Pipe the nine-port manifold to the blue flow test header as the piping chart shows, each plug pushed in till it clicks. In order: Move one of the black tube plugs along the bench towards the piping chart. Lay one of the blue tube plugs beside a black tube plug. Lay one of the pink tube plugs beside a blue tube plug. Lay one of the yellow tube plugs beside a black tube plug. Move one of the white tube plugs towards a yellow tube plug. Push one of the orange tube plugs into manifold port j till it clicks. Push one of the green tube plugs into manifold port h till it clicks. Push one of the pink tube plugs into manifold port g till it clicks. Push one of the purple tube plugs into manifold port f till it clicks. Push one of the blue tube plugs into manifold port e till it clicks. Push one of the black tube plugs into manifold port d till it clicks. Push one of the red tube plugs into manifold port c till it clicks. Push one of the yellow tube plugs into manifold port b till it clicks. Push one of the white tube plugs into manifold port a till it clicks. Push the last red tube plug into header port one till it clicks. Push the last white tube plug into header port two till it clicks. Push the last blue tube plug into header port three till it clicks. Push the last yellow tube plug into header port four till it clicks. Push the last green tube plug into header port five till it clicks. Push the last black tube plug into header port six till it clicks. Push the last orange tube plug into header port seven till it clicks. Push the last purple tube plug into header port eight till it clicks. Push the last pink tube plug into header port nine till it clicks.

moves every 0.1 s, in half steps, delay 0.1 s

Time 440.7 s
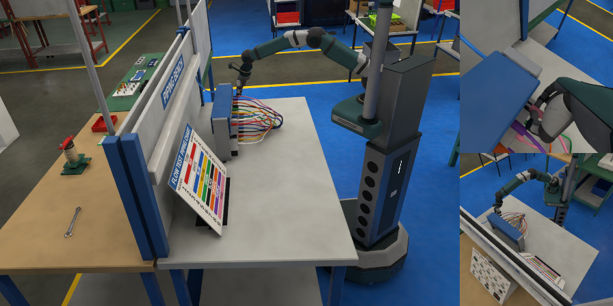C534 R492699686474581448495553585002t518534606i518557608m507545562e590617658

R494500500t503516492i504485490
Rt503518490i504483488
Rt503520489i504482487
Rt502516492i503485490
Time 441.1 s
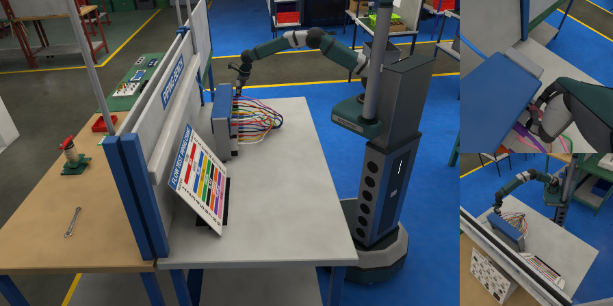C534 R491699686474581448495553585002t518534606i518557608m507545562e590618658

Rt501506497i501494496
R500500500t500499500i500501500
R504500500t500497500i499503500
R506500500t500495500i499504500
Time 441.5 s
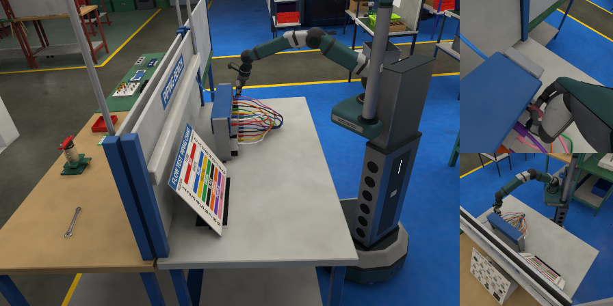C534 R491699686474581448494553585004t518533606i518559608m507545562e590617658

R508500501
R508500501t500498500i500503500m500500501
R506500500t500501500m500499505
Rm500498507
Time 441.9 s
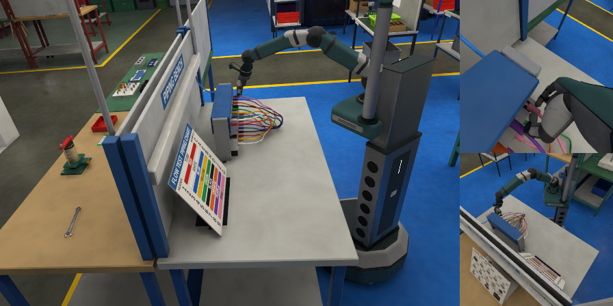C534 R493699686474581448495553585009t518530606i518562608m507544564e591616658

Rm500498508
Rt499501500m500500506
Rt499505500i500495500m499501505
R500498498
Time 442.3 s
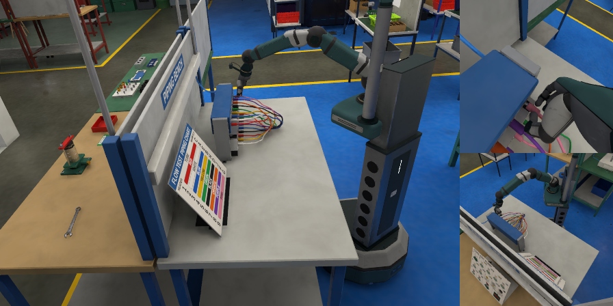C534 R493699686474581448495553585006t518532606i518562608m506543573e591616658

R500498494t500500501i501495500
R500498496t500498500i501494500
Rt501504497i501493496m500500499
Rt501513493i502487492m501500497
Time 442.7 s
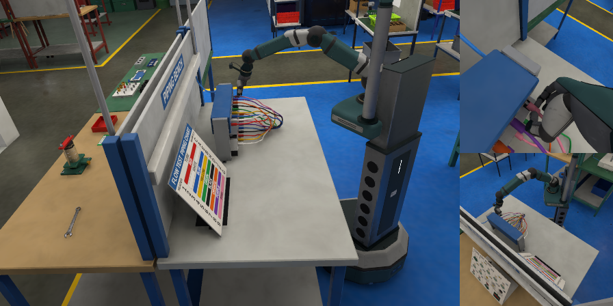C534 R493698686474581448495553585003t518532606i519557609m506543574e591616658

Rt502520489i504483487
Rt502519489m500500497
R500496500t502520488i504481487m500500497
R502494504500500500500m500500497
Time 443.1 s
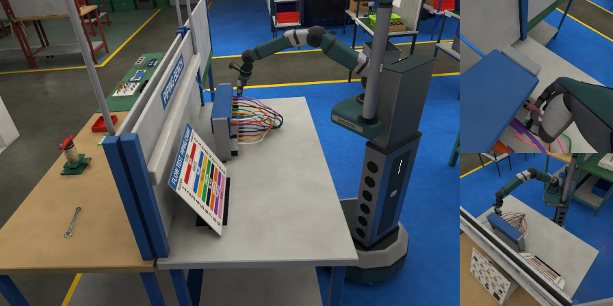C534 R493698686474581448495553585001t518534606i518557608m506544570e591616658

Rm500500497
Rm500500497
R500496500
Rm500500497
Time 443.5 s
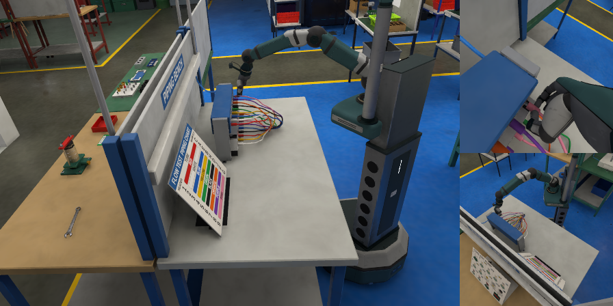C534 R493698686474581448495553585001t517535606i519557609m507544566e591616658

hold
R496496500
R492494497m500501498
R488496497
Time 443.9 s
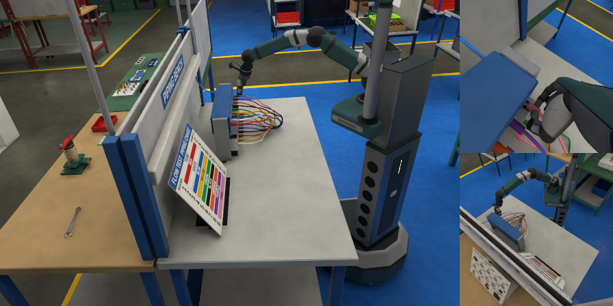C534 R493698686474581447495553584001t517535606i518558609m507544564e590617658

R484496499
R482496499
R480496499502498502500
R478496499
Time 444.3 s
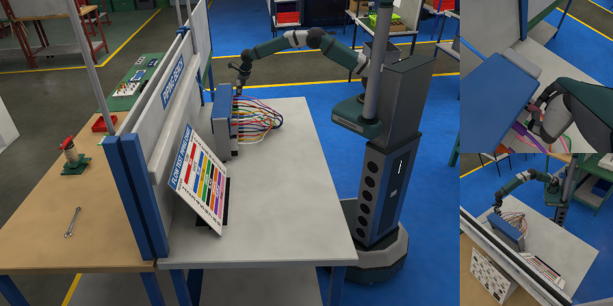C534 R491698686474581447495553584001t515535606i518558609m507545563e589618659

R478496499
R480494499
hold
hold
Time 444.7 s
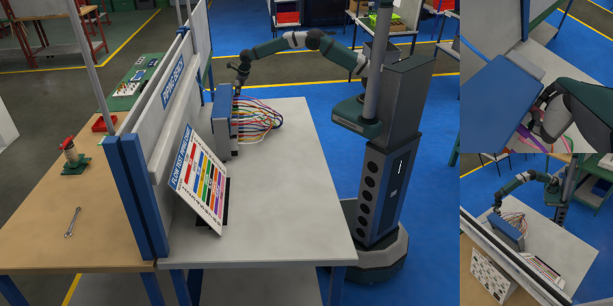C534 R490698686474581447495553584001t515535606i518558609m507545563e588619659

hold
hold
hold
hold
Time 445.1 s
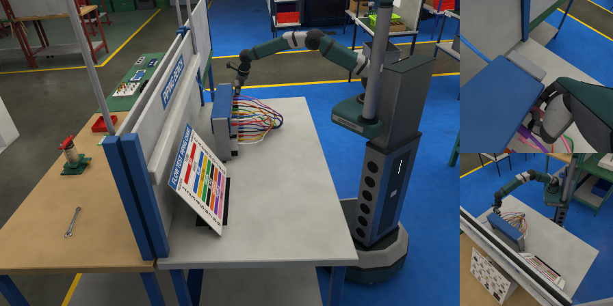C534 R490698686474581447495553584001t515535606i518558609m507545563e588620659

R496496498t503511494i502488493
R504496498t500501500i500499500
R506496498t500498500i500502500
R508496499t500496501i500504500
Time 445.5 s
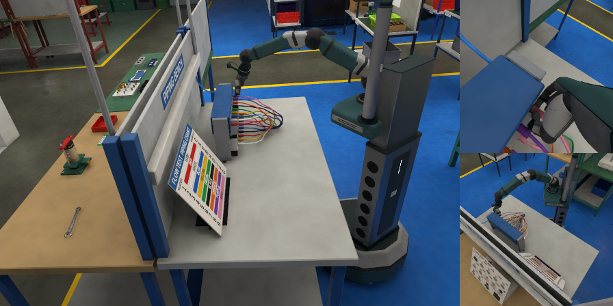C534 R490697686474581448494553585003t515535606i518560610m507545563e589618658

R512500499t499495500i500504499
R514500501t500497500
R510500503i500502499m500500501
Rt502500500m500499505
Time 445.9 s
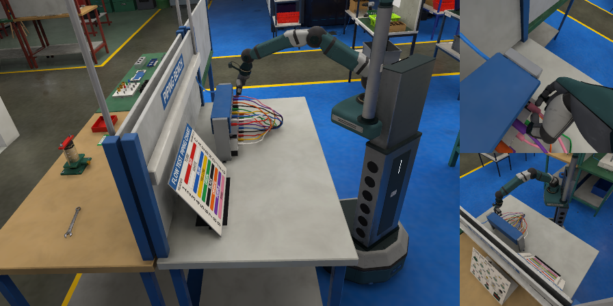C534 R492697686474581448494553585008t515531606i518564609m507545563e591616658

Ri500500499m500499506
Rt502500500m500500506
R500500498t501505500i500495500m500500507
R500502494
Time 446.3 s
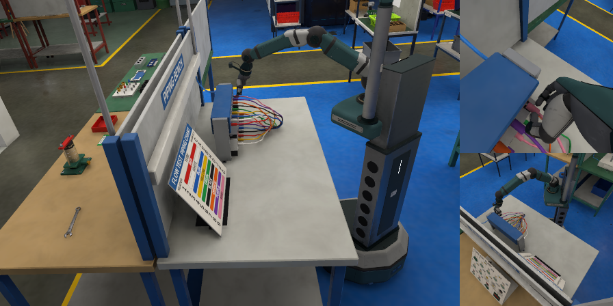C534 R492697686474581448494553585007t517532606i518563608m507544571e591616658

R499504492i501495500
Ri500499499
hold
R500500498t501500499i501495498
Rt501507495i502488494m500500498
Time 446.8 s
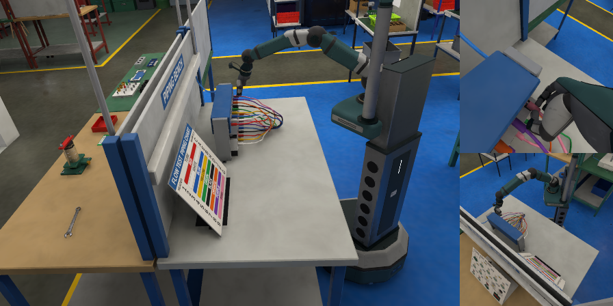C534 R492698685474581448494553585002t517536606i518561608m507544574e591616658

Rt502515490i504482489m500500497
R500496498t502517489i504481488m500500497
R500494500t502518489m500500497
R500494500i504480488m500500497
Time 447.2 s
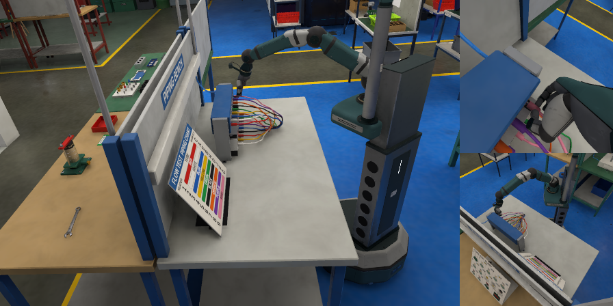C534 R492698685474581447495553585001t518536605i518560608m507544571e591616658

Rm500500497
Rm500500497
hold
Rm500500497
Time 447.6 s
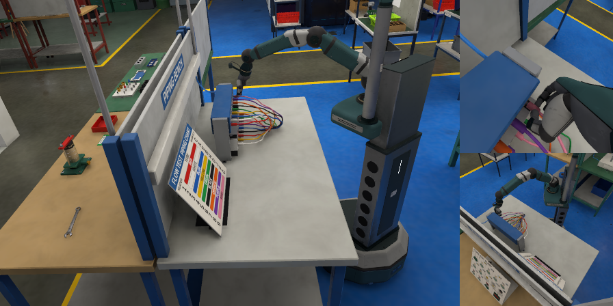C534 R492698686474581447495553585001t518536606i518559608m507544567e591616658

R496494498
R492494497
R488494497i504480486m500501498
R484494497
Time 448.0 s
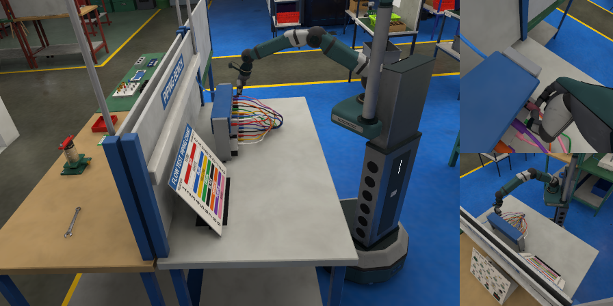C534 R492698686474581447495553584000t517536606i518559609m507544564e590617658

R482494497
R480494497502496502500
R478494497
R478492497
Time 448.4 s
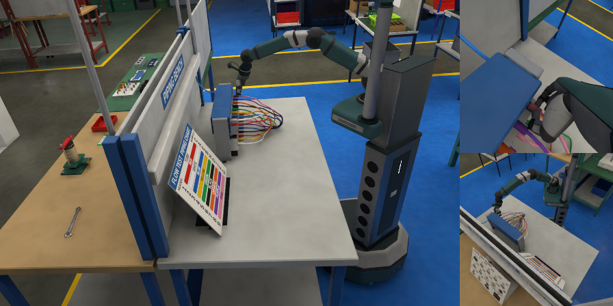C534 R491698686475581447495553584001t516536606i518559609m507545563e589619658

R484492497
hold
hold
R490492497t502509495i502489494
